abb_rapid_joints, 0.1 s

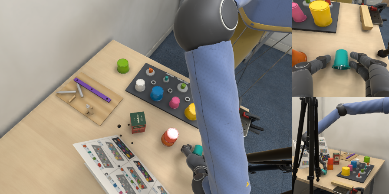R joints 85 37 -128 70 -71 42 53, 681 -375 31, -56 27 -79, 43 90 1, 55, tips 0 -40 176, 15 38 178, -15 38 178. Torso joints 773. Base. Camera 831 -668 783, -49 4 -87, -5 100 7
MoveAbsJ [85.1,36.7,-128.0,69.8,-71.2,42.1,53.1], vmax, fine, tool0;
g_MoveTo 55.2;
Set_thumb [0.0,-39.6,176.5];
Set_index [15.2,37.9,178.2];
Set_middle [-15.2,38.3,178.2];
Set_torso [773.4];
Set_base [0.0,0.0,0.0];

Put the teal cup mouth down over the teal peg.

MoveAbsJ [86.9,42.9,-124.0,82.0,-65.5,26.8,62.4], vmax, fine, tool0;
g_MoveTo 57.4;
Set_thumb [0.0,-40.7,176.5];
Set_index [15.2,39.1,178.2];
Set_middle [-15.2,39.5,178.2];
Set_base [0.0,-0.1,0.0];
